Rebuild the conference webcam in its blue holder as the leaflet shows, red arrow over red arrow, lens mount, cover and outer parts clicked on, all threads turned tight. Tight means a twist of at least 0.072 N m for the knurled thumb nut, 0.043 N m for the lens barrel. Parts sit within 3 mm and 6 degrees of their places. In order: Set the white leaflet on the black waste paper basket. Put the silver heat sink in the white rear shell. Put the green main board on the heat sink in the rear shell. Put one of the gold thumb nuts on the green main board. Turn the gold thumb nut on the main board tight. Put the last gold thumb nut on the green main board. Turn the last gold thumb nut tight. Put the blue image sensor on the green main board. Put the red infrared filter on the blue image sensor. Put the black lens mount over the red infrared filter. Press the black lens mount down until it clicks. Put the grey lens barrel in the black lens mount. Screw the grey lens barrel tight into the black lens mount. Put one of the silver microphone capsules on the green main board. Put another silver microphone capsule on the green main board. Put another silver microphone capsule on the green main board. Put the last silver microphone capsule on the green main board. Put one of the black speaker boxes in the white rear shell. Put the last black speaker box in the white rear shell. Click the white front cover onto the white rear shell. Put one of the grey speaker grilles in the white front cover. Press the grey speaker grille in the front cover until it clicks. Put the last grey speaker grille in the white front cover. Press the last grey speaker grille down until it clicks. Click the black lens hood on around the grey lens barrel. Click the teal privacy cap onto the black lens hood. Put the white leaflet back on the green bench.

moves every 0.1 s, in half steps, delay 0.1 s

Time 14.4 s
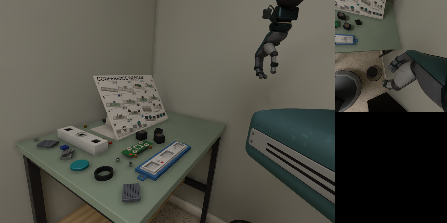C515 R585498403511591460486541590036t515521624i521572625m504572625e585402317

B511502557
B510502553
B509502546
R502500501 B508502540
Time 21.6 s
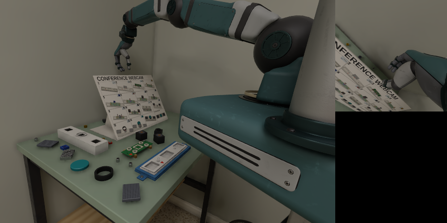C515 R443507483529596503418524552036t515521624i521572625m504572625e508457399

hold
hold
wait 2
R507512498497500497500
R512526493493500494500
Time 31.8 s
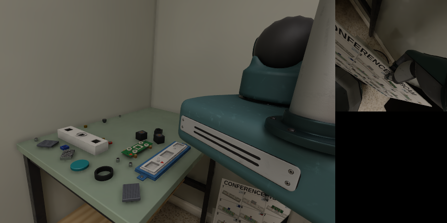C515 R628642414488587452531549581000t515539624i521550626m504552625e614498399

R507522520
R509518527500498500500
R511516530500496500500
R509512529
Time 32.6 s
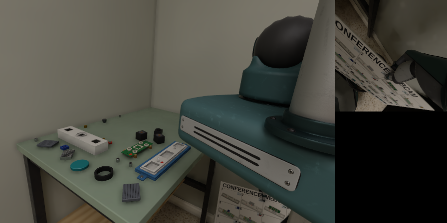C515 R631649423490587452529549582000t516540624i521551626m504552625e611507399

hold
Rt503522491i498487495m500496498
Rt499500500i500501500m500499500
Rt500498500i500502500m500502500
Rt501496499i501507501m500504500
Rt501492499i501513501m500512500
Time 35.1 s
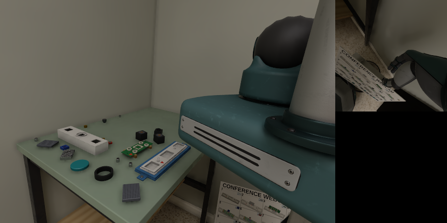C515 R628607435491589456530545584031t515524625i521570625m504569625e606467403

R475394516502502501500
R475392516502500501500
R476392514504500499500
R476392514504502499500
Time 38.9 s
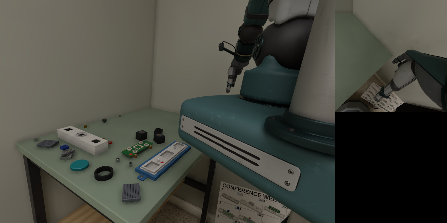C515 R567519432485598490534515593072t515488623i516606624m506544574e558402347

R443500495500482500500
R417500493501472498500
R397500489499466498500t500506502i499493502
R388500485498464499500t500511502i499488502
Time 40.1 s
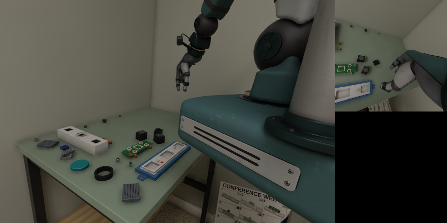C515 R511519415499599484464514592027t515517625i515573625m506544574e554402342

R424500445500472500500t500498500
R443500456500480500500t501509498i502488497m500500498
R462500471500488500500t500504500i500498500m500500501
R477500484499494502500t501513498i501490498m500500499
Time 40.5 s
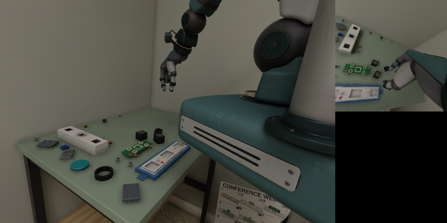C515 R500520407502599485450514585018t516522624i516566624m506544573e553402341

Rt502523493i503480493m500500497
Rt499498501i499504501m500500501
Rt499491502m500500502
Rm500500502
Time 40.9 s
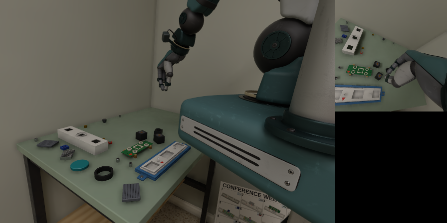C515 R498520406502599485449514585003t516533622i517560623m506543573e553402341

hold
hold
R483510493502490499500
R464522486505478497500
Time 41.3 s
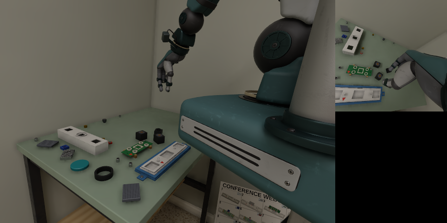C515 R498520406502599485448514584018t515524624i515570626m506544574e553402341

R449534482509470496500
R441538480511468499500t500495500i500506500
R438540475511466499500t500493500i500507500
R435542472511466499500
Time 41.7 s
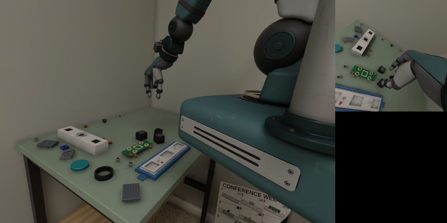C515 R486528402508600494428510569024t515520624i515574626m506544574e543403350

R432542474513464499500
R432542474513464499500
R431544471513466499500
R429546471512466501500
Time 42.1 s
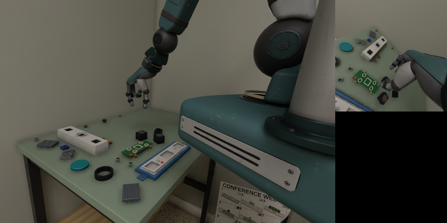C515 R473536398510599504415506552029t515517624i515577626m506544574e534407355

R429546471514466502500
R428546468514466502500
R428548468514466502500
R425550470516466500500
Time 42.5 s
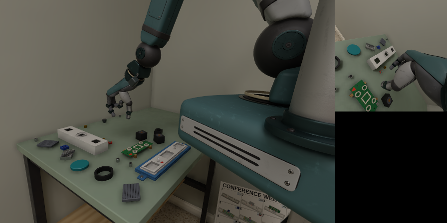C515 R457547393507598518404502526029t515516624i515577626m506544574e516416360

R423550469516466502500
R424550467516466502500
R424552467518466503500
R422554467518468503500
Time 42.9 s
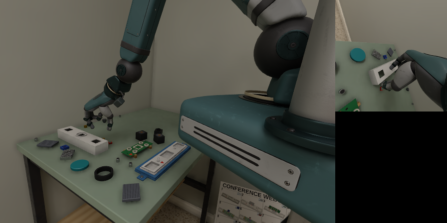C515 R442557388502595530400500504029t515516624i515577626m506544574e505423360

R421554469518468503500
R423552469517470505500
R432546469515474504500
R443538474514478504500
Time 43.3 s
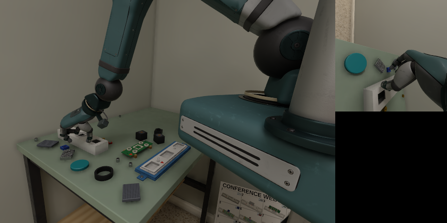C515 R426568383492591541402500482029t515516624i515577626m506543574e492436359

R461530483510486503500
R478522488506492502500
R491512494
hold
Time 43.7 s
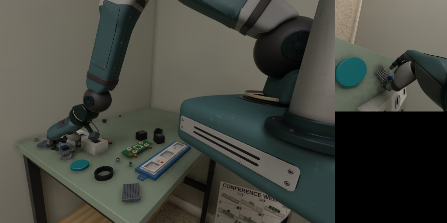C515 R418574380487588546404500472029t515516624i515577626m506544574e485445357

hold
hold
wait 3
R502510501
R504518501
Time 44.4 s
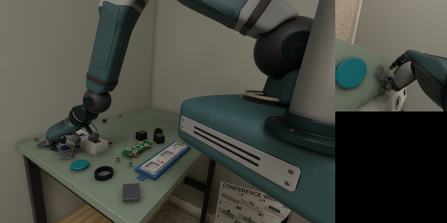C515 R418574380487588546404500472029t515516624i515577626m506543574e485445357

R504520501
R502514501
hold
R500502500
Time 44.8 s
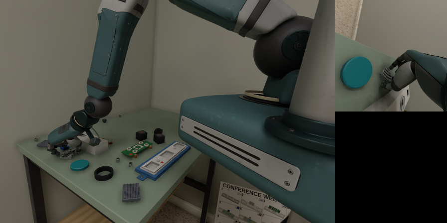C515 R419578380487588546404500473029t515516624i515577626m506544574e484448358

Rt500506500i500495500
hold
Ri500494500
Rt500504500i500494500
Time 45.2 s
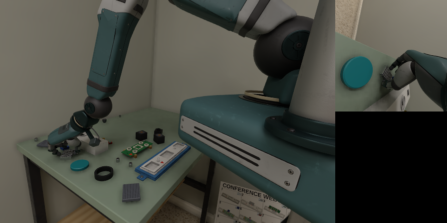C515 R419578380487588546404500473022t515521624i515573626m506543574e484448358

Rt500504500i500495500
Rt500504500i500496500
Rt500502499i500496499
Rt501505499i501492498m500500498
Rt501509498i502489497m500500497
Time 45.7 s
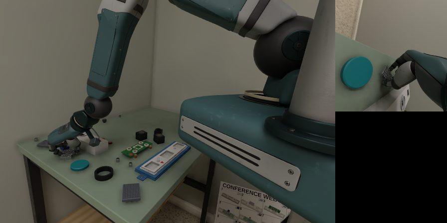C515 R419578380487588546404500472018t515523624i515569626m506543574e484448358

Rt500511498m500500497
Ri501490498m500500497
R500498500494506498500m500500497
R499498502488512497500t501511498m500500497
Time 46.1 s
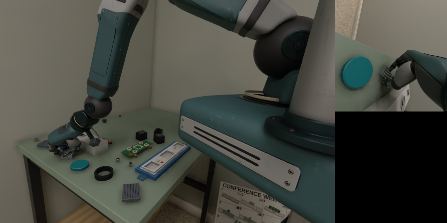C515 R419578380487588545404500473017t515523624i516568625m506544570e484448358

R497498503484516498500m500500497
R497498503482520497500
R499498504480522497500m500500497
R499498504480522497500
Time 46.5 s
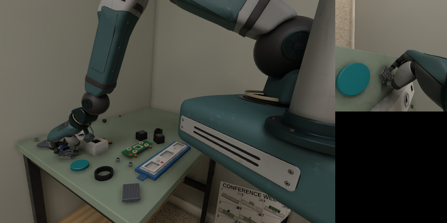C515 R418578380494593535401499486017t515524624i515568625m506544567e484447358

R499500504482522499500
R499500502482522499500t502511498m500501498
R499500502485518500500
R499498502490514499500
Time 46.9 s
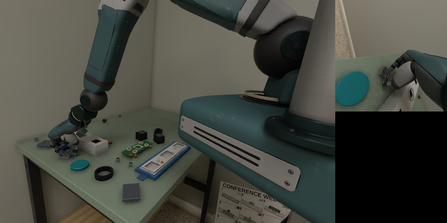C515 R418578380500597522400500502017t515524624i515568625m507544564e485447359

R499500502494508500500
hold
hold
hold
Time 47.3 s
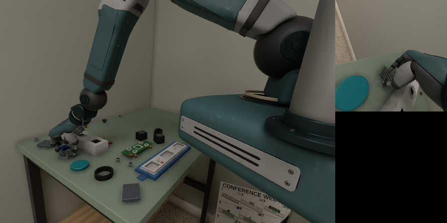C515 R418578380501598519400499507017t515524624i515568626m507545563e485447360

hold
Rt500505499i500495499
Rt500499500i500499500
Rt500498500i500502500
Rt500496500i500504500
Rt500495500i500507500m500499503
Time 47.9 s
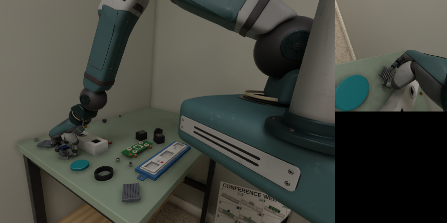C515 R418578380501598519400499507020t515522624i515569626m507545563e485447360

Rm500500506
Rt500499500i500503500m500499507
Rm500500506
Ri500499500m500500505
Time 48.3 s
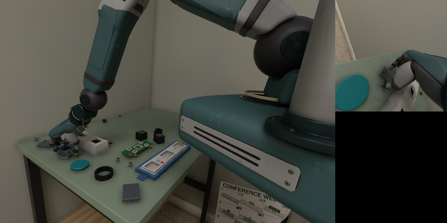C515 R418578380501598519400499507027t515518624i515575626m507544570e485447360

hold
Rm500500502
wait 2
Rt500505500i500494500
hold
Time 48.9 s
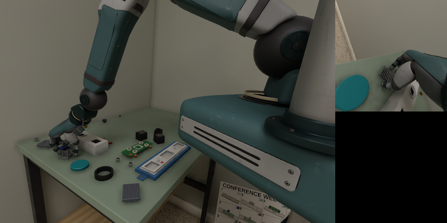C515 R418578380501598519400499507024t515519624i515574626m507544574e485447360

Rt500505500i500493500
Rt500504500
Rt500501499i500496499
Rt500505499i501493498m500500499
Rt500509498i501489497m500500497
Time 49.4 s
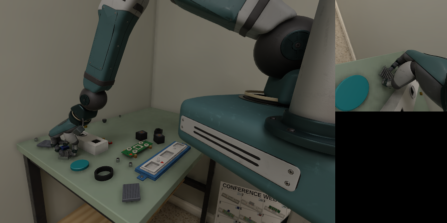C515 R418578380501598519400499507019t515522624i515568626m507544574e485447360

Rt501511498
Rt501512498i501490498m500500497
Rm500500497
Rm500500497
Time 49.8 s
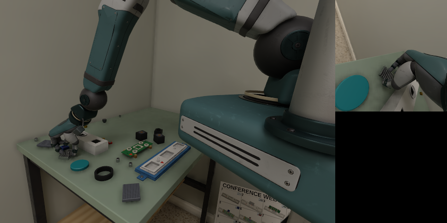C515 R418578380501598519400499507017t515523624i515567625m507544571e485447360

Rm500500497
hold
R502492501m500500497
R502482501
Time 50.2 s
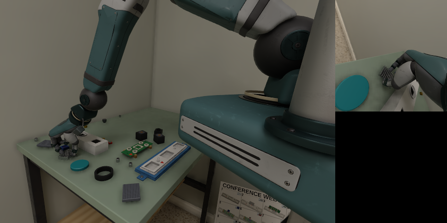C515 R418578380501598519400500507017t515524624i515568626m507544567e485447360

R500480500m500500497
hold
hold
Rm500501499
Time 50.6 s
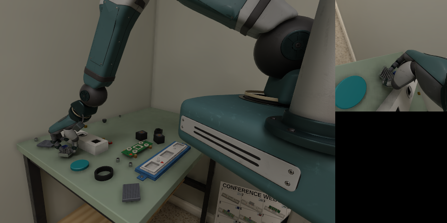C515 R418575380501598519400499507017t515524624i515568626m507544564e486445359

R500498500
hold
hold
R500498500
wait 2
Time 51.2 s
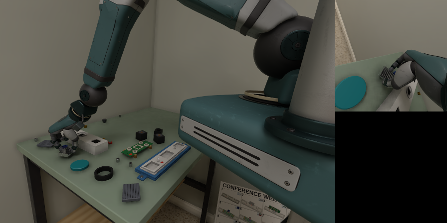C515 R418575380501598519400499507018t515524624i515568626m507545563e486445359

hold
R500496500
R500486500e500486500
R502474501e500472500
R502460501e500462500
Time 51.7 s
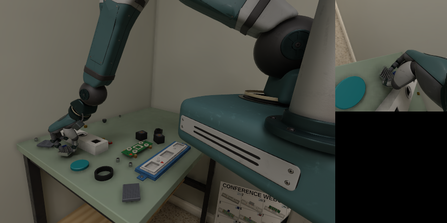C515 R418572380501598519400499507018t515524624i515568626m507545563e486441359

R500450500e504454499
R500450500e504452499
R502458501e500458500
R502458501e500458500
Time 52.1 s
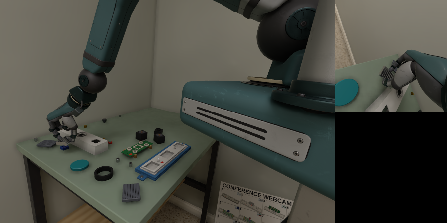C515 R418562380501598519400499507018t515524624i515568626m507545563e487432359

R500460500e500460500
R500460500e500460500
R500462500e500462500
R500462500e500462500
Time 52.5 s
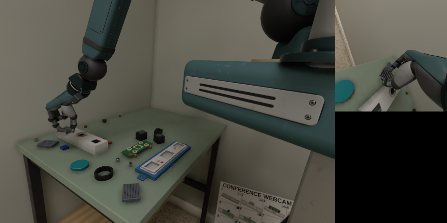C515 R418554380501598519400499507018t515524624i515568626m507545563e487423359

R500462500e500462500
R500462500e500462500
R502464501e500462500
R502464501e498464501
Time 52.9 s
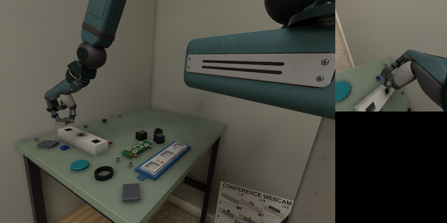C515 R418546380501598519400499507018t515524624i515568626m507545563e487417359

R500470500e495468503
R500482500e496480501
hold
hold
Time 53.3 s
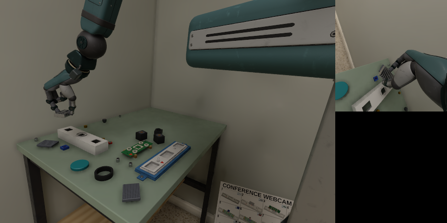C515 R418540380501598519400500507018t515524624i515568626m507545563e486410359

hold
hold
hold
R526508503500502500500t500510498
R556520507500506500500
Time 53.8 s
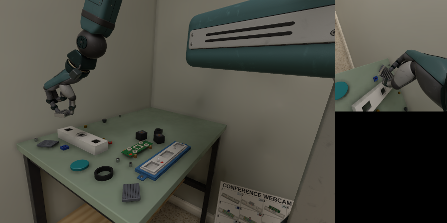C515 R419541380501598519400499507018t515524624i515568626m507545563e486410360

R580528509500508500500
R597534509500508500500
R603536509500510500500
R605538511500510500500
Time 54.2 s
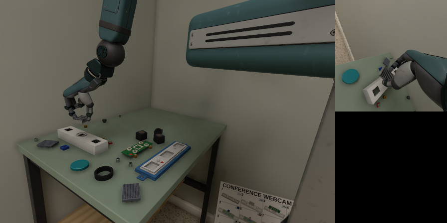C515 R437547382502598519401499513018t515524624i515568626m507545563e488410364

R606538514501512498500
R607538512501514498500
R605536511500514500500
R604538513500516500500
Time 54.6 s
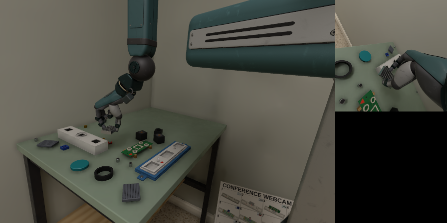C515 R460555383503598518403499522018t515524624i515568626m507545563e488416372

R604538513501516498500
R606538514501518498500
R606538514500520500500
R604538513500522500500
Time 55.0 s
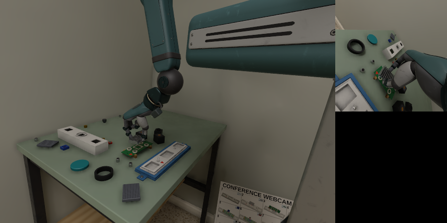C515 R482563385506598518406499535018t515524624i515568626m507545563e490427383

R596534511500522500500
R582528509500520500500
R558522509501516498500
R536518505501510498500
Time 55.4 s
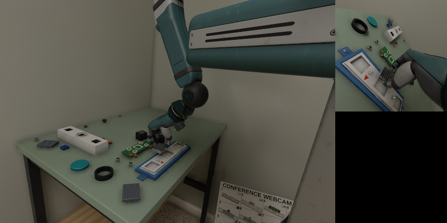C515 R501570387509598517413499549018t515524624i515568626m507545563e496439395

R518510503
hold
R501500502
hold
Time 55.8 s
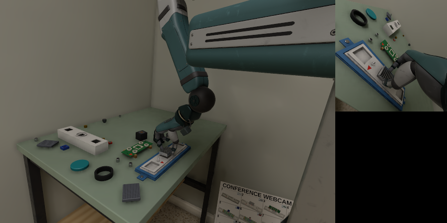C515 R504572387509598517414500551018t515524624i515568626m507545563e497441396

hold
hold
hold
R500506500
R501512498501500502500
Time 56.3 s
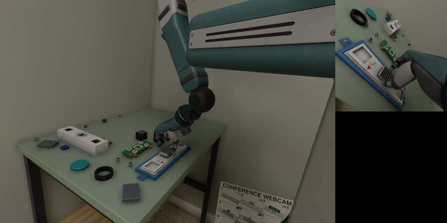C515 R504572388510598517414500551018t515524624i515568626m507545563e497441396

R501512498
R500510500
hold
hold
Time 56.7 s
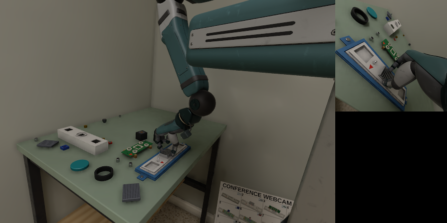C515 R504574388509598517414498552018t515524624i515568625m507545563e497444397

hold
R500498500
R500490500
hold
R500496500
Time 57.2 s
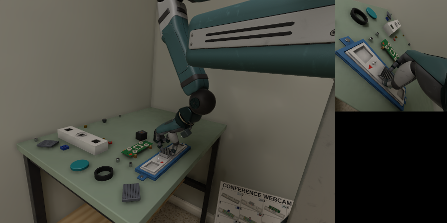C515 R504573388509598517414499552018t515524624i515568626m507545563e497443396

R500498500
hold
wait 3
R500504500
R500508500
